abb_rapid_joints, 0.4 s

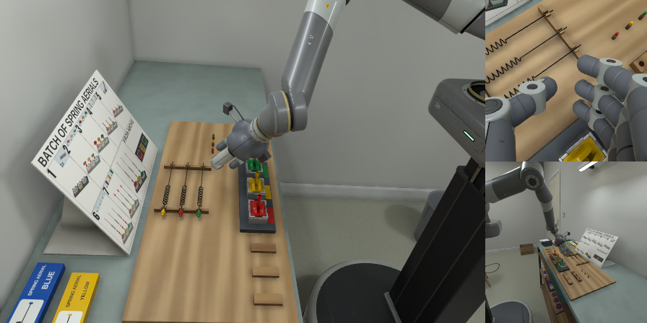R joints 40 66 48 114 80 -75 59, 644 -117 113, 42 -45 -79, -69 -72 4, 20, tips 0 -23 176, 30 20 178, 0 20 178, -30 20 178. Torso joints 914. Base. Camera 709 673 708, -12 -79 -60, -99 9 8
MoveAbsJ [40.5,66.3,48.1,114.2,79.6,-75.1,59.5], vmax, fine, tool0;
g_MoveTo 19.9;
Set_thumb [0.0,-22.9,175.9];
Set_index [30.3,20.5,177.9];
Set_middle [0.0,20.4,178.0];
Set_ring [-30.3,20.2,178.2];
Set_torso [914.0];
Set_base [0.0,0.0,0.0];

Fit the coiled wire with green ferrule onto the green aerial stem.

MoveAbsJ [39.0,71.9,53.8,95.3,107.4,-71.8,54.7], vmax, fine, tool0;
g_MoveTo 20.3;
Set_thumb [0.0,-22.3,175.5];
Set_index [30.3,20.7,178.0];
Set_middle [0.0,20.6,178.1];
Set_ring [-30.3,19.7,177.6];
Set_torso [913.1];
